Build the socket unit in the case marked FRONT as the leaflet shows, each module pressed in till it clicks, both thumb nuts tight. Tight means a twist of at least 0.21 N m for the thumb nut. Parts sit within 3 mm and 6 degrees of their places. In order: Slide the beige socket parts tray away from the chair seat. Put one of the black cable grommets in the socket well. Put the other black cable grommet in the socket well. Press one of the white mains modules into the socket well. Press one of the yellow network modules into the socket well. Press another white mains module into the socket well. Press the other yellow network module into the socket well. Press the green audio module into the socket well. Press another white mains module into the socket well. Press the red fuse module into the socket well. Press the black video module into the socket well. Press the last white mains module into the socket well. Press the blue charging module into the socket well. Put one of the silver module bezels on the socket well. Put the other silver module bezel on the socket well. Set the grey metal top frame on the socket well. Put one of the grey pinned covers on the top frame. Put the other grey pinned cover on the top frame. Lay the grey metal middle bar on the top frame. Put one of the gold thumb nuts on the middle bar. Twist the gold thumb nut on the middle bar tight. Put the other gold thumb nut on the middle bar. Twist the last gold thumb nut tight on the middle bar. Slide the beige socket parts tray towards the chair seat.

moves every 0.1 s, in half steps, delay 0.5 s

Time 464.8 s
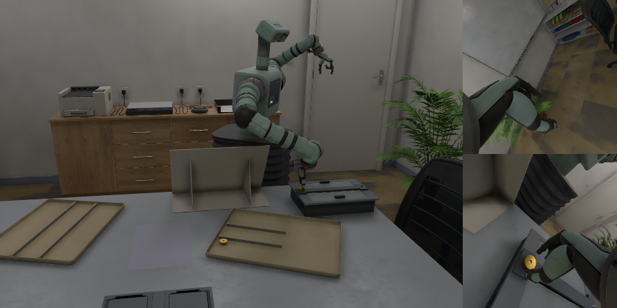C518 R575657629500600500501500600024t513514605i513564606m505536562e514580612 L641562826500600500408500539034t512493605i512428605m505463562e569555873

R498506501
R497512503
R498512501
R498510501
hold
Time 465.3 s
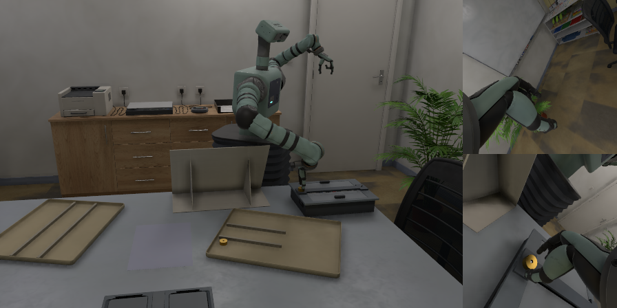C518 R575657629500600500499500600024t513514605i513564606m505536562e515580612 L641562826500600500408500539034t512493605i512428605m505463562e569555873

hold
hold
hold
R499498498t500503500i499497500
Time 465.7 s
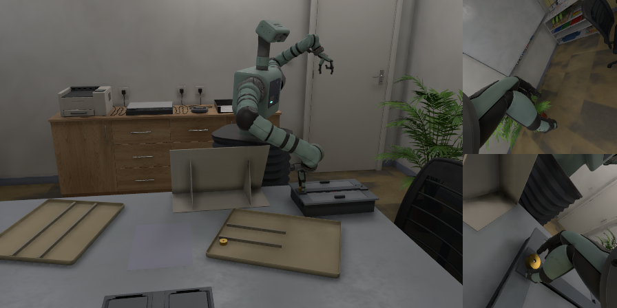C518 R575660629500600500499500600024t513514605i513564606m505536562e515582612 L641562826500600500408500539034t512493605i512428605m505463562e569555873

R499500498t500506500i499495500
Ri500494500
Rt500505500i500494500
Rt500505500i500493500
Ri500494500
Rt500505500i500499500
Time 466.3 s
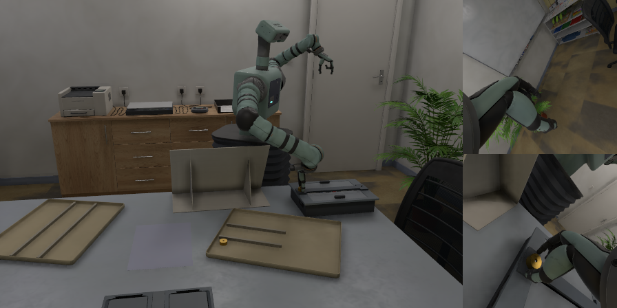C518 R575661629500600500499500600023t513514605i513564606m505536562e515582612 L641562826500600500408500539034t512493605i512428605m505463562e569555873

Rt500506499i501491498
Rt501519494i503478492m501500498
Rt503530487i506467485m501500497
R498498501500502500500t504533485i507465482
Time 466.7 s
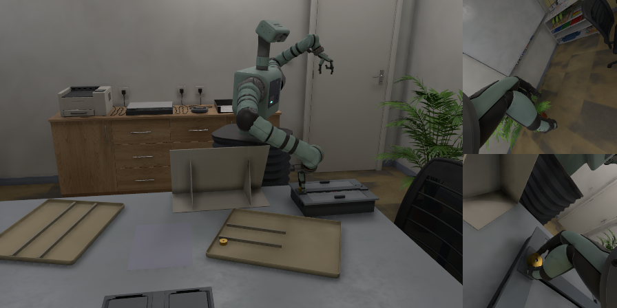C518 R575661629500600500499500600014t513520605i513558606m505536562e515582612 L641562826500600500408500539034t512493605i512428605m505463562e569555873

R498496501500516500500t503533485i507465482m500500497
R497496500500530500500m500500497
R497496500500536500500t503533484
R497496500500536500500t505533484m500500497
R497496500502534499500
R498498501502532499500
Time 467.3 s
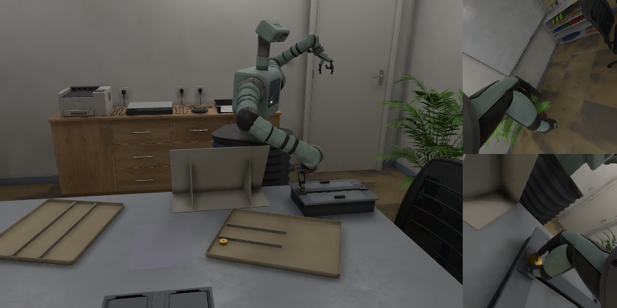C518 R575661629500600500500500600010t513524604i512556606m506536560e515582612 L641562826500600500408500539034t512493605i512428605m505463562e569555873

R500496500500530500500t511532484m500500498
R500496500499528498500
R500496500499524498500
R499496498500520500500t514533484m500501499
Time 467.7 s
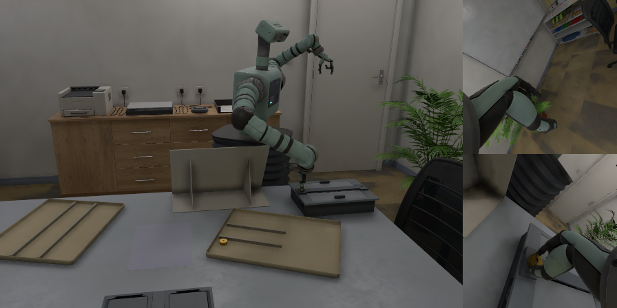C518 R574661629499600500524500597009t509524604i514555606m506536557e510581612 L641562826500600500408500539034t512493605i512428605m505463562e569555873

R499496498500516500500
R499496498499512498500t517533485m500501499
hold
Rt519533484i505468483
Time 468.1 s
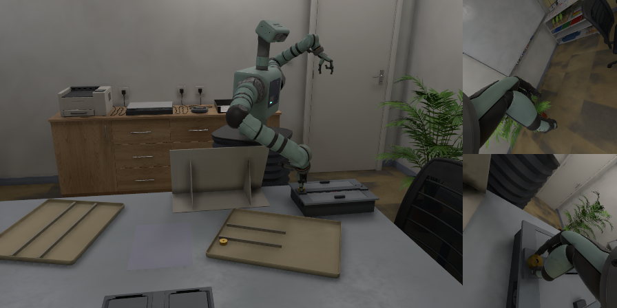C518 R574661629500600500545500589009t506524604i515555606m506537554e505580613 L641562826500600500408500539034t512493605i512428605m505463562e569555873

hold
hold
Rt511518495i501482494
R500494497t499500500i501500500
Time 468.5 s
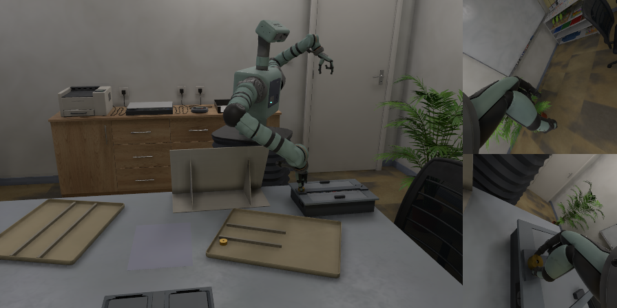C518 R574661630500600500555500583009t504524603i515554605m506537553e503578613 L641562826500600500408500539034t512493605i512428605m505463562e569555873

Rt500499500i501501500
Rt500499500i501501500
Rt500498500i500501500
Rt500497500i500501500
Rt504491500i499507499m500499504
Rt506492501i498510499m500499506
Rt507494501m500499507
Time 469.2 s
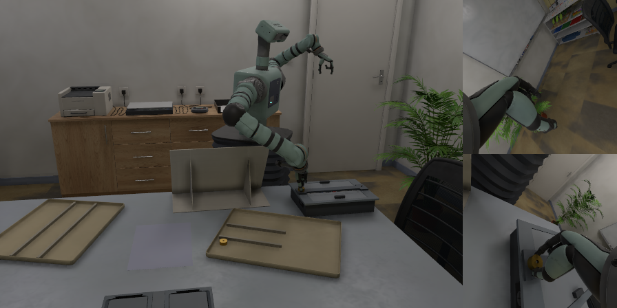C518 R574661630500600500556500583012t503523603i515556606m506538553e503578613 L641562826500600500408500539034t512493605i512428605m505463562e569555873

Rt506498501i499502500m500500505
R498498501500494500500t504501500i499497500m500500504
R500498500500466500500
R504498499500434500500
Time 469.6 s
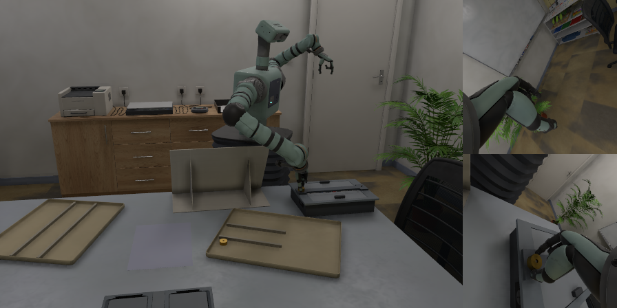C518 R574661629500600500556500583018t505518604i515561606m506537554e503578613 L641562826500600500408500539034t512493605i512428605m505463562e569555873

R504498499500420500500
R502498499498424501500
R500498500498452501500
R498496501
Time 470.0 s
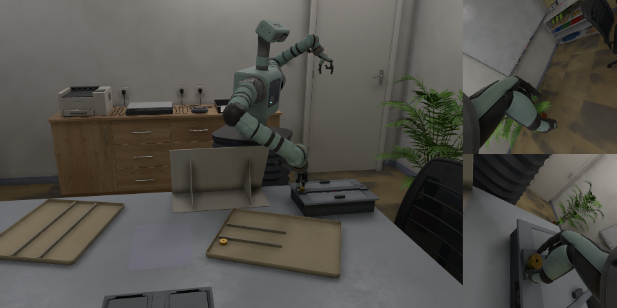C518 R574661629500600500552500586023t512515604i513565605m506536561e503578613 L641562826500600500408500539034t512493605i512428605m505463562e569555873

hold
hold
hold
hold
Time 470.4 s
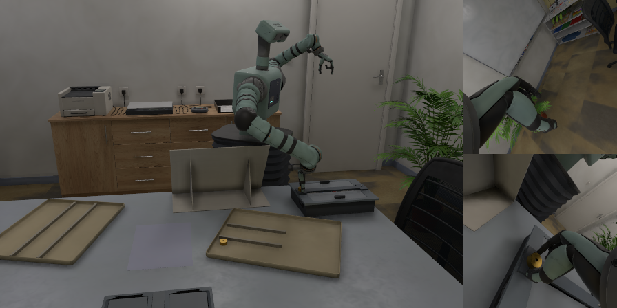C518 R575661629501600500501500600022t512515604i513563605m506536562e514582612 L641562826500600500408500539034t512493605i512428605m505463562e569555873

Rt501504500i500495500
hold
R498496501i500495500
Rt500504500i500495500
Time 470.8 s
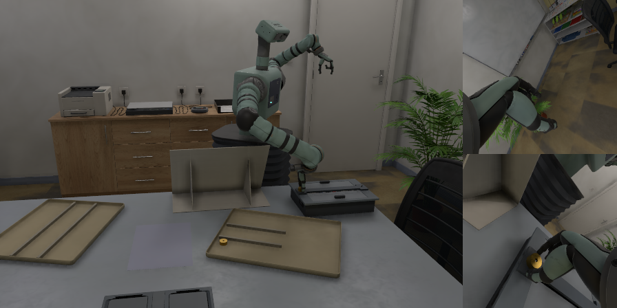C518 R575661629500600500497500600022t512515604i513563605m506536562e516582612 L641562826500600500408500539034t512493605i512428605m505463562e569555873

Ri500495500
Rt500503500i500499500
Rt500504500
Rt500506499i501491498
Rt502520494i504477492m500500498
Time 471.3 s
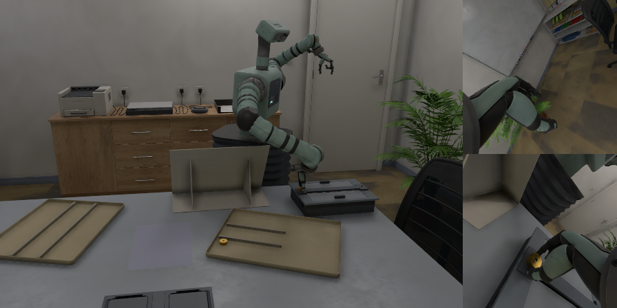C518 R575661629500600500498500600017t513519604i513559605m506536562e516582612 L641562826500600500408500539034t512493605i512428605m505463562e569555873

Rt503531486i506466483m500500497
R498498501500498500500t504533484i507464481
R497498500t503534484m500500497
R497498500t503533484m500500497
hold
Rm500500497
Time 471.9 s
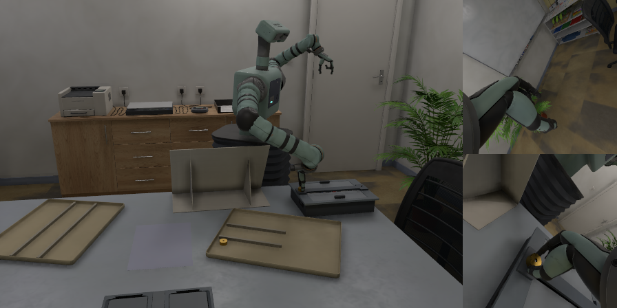C518 R575661629500600500498500600012t513522604i513556606m506536562e515582612 L641562826500600500408500539034t512493605i512428605m505463562e569555873

hold
hold
R497498500500516500500m500500498
R497498500500532500500
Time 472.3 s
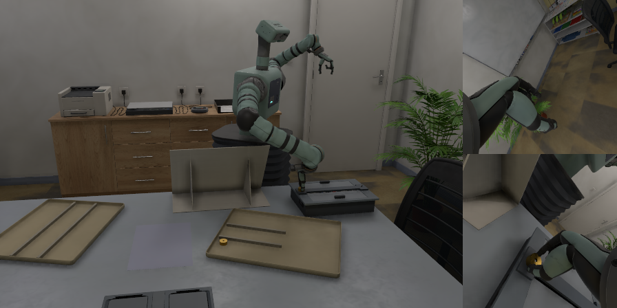C518 R575661629500600500497500600010t514523604i512555605m506537558e516582612 L641562826500600500408500539034t512493605i512428605m505463562e569555873

R497498500500536500500
R497498500500536500500m500501499
R497498500500536500500
R497498500500532500500
R499498498502528499500
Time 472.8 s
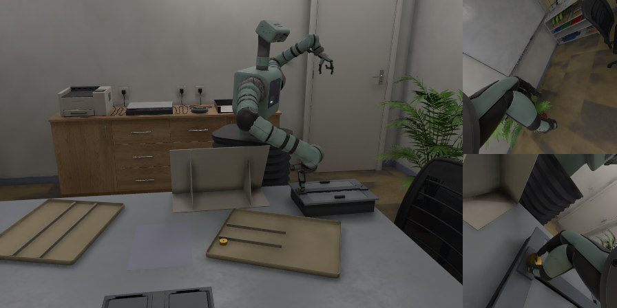C518 R575661629500600500502500600010t513523604i513555605m506537555e515582612 L641562826500600500408500539034t512493605i512428605m505463562e569555873

R499498498500524497500t512533484
R499498498499520498500
R500498497500516500500t515533485
R500498497500512500500
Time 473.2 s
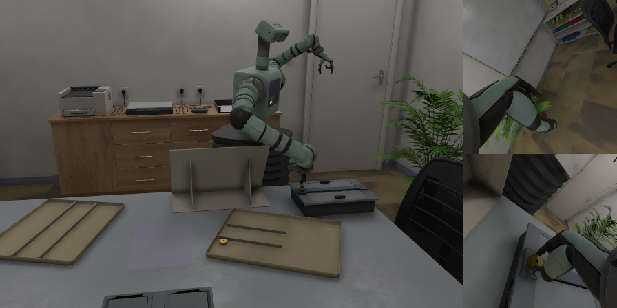C518 R574661629499600500529500596010t507524603i513555605m506537553e509581613 L641562826500600500408500539034t512493605i512428605m505463562e569555873

R500498497500510500500t517533484
hold
Rt518534483i505468482
R500498497497502500500
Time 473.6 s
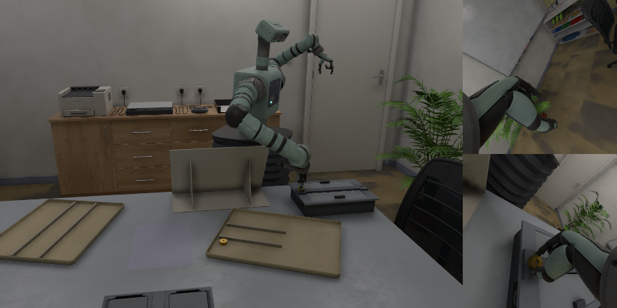C518 R574661630500600500545500589009t504524603i514554605m506538553e505579613 L641562826500600500408500539034t512493605i512428605m505463562e569555873

hold
Rt519534483
Rt516527489i503474487
Rt506510498i500491497
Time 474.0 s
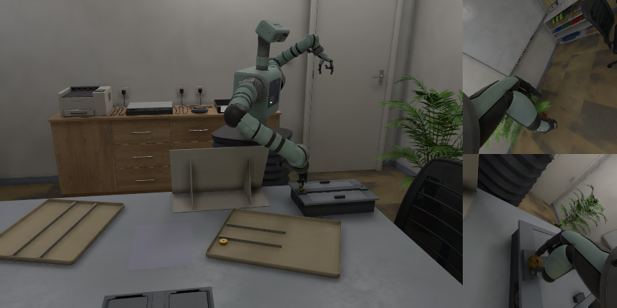C518 R574661630500600501551499586009t504524603i514554605m506538553e504579613 L641562826500600500408500539034t512493605i512428605m505463562e569555873

R497496497t499500500i500501500
Rt500499500i500501500
Rt500498500i500501500
Rt500497500i500501500
R500498500t502493500i500504500m500500501
Rt505492501i499508500m500499505
